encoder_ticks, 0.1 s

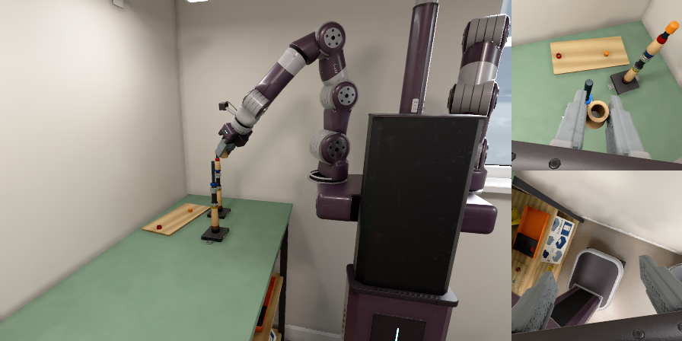R joints 27 -19 20 137 38 45 96, 285 -195 287, 24 36 -90, 51 -84 -20, 94. L joints 113 -7 14 131 71 35 69, 42 542 333, 34 59 -73, 87 -50 1, 25. Torso joints 798. Base. Camera -832 231 504, 94 21 -25, 22 -98 0
2351,1833,2278,3610,2480,2555,3141,94,3336,1965,2206,3539,2860,2452,2830,25,798,0,0,2048

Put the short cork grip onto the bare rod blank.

2352,1834,2278,3609,2480,2555,3140,94,3377,1966,2222,3543,2868,2464,2789,16,798,0,0,2048
